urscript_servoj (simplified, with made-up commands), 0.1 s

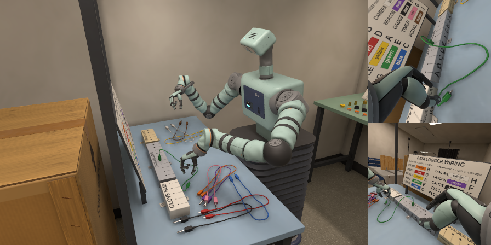R joints 26 32 24 124 113 -114 62, 437 -245 1058, 0 64 -77, 95 25 21, 14, tips 13 21 104, 13 58 105, 5 37 63. L joints 64 59 -66 114 63 -70 59, 508 146 893, 10 14 -99, -82 57 0, 14, tips 13 -21 104, 12 -58 105, 6 -36 62. Torso joints 247. Base. Camera 763 1023 1535, -25 -88 -40, -95 29 -5
right: servoj([0.4473, 0.5665, 0.4205, 2.1613, 1.9784, -1.9982, 1.0801])
right: rq_move(211)
right: set_thumb([0.013, 0.021, 0.104])
right: set_index([0.013, 0.058, 0.105])
right: set_middle([0.005, 0.037, 0.063])
left: servoj([1.1136, 1.0336, -1.1544, 1.9970, 1.0960, -1.2152, 1.0301])
left: rq_move(211)
left: set_thumb([0.013, -0.021, 0.104])
left: set_index([0.012, -0.058, 0.105])
left: set_middle([0.006, -0.036, 0.062])
set_torso([0.247])
set_base([0.000, 0.000, 0.0000])

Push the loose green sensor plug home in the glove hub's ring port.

right: rq_move(210)
right: set_thumb([0.013, 0.021, 0.105])
right: set_middle([0.005, 0.037, 0.062])
left: servoj([1.1141, 1.0343, -1.1546, 1.9979, 1.0979, -1.2163, 1.0261])
left: set_middle([0.006, -0.037, 0.062])
